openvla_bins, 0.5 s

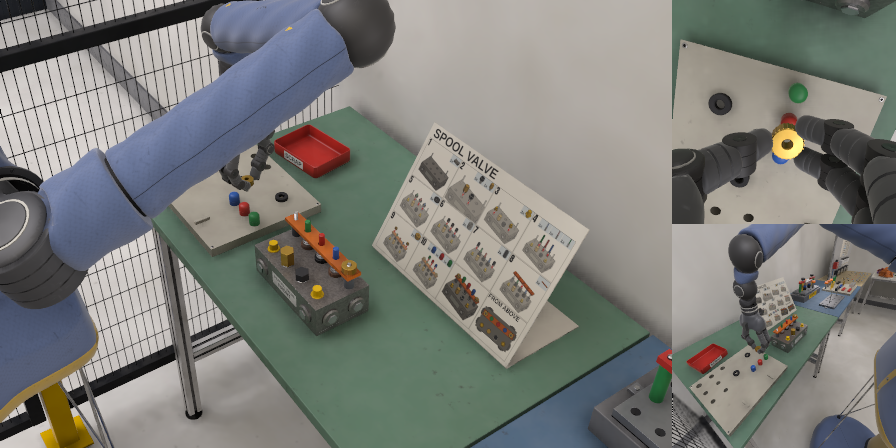R -191 -104 1825, 0 78 63, -70 45 -55, 17, tips 0 -20 176, 15 19 177, -15 20 178. Base. Camera 1174, 0 -78 -63

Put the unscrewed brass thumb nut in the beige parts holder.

70 104 195 128 150 146 5 128 128 128 128 128 128 128 128 128 128 128 128
